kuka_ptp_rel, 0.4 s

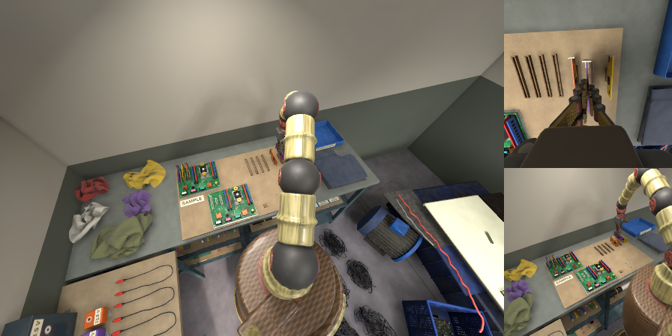R joints 45 60 0 75 0 44 -24, 554 -517 128, 0 0 -100, -36 -93 0, 2. Torso joints 412. Base. Camera 37 136 1045, 46 -37 -81, -63 -78 0

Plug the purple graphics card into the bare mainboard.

PTP_REL {A1 -5.34, A2 -9.45, A3 3.41, A4 11.22, A5 0.00, A6 -5.12, A7 5.34}
GRIP(0.0)
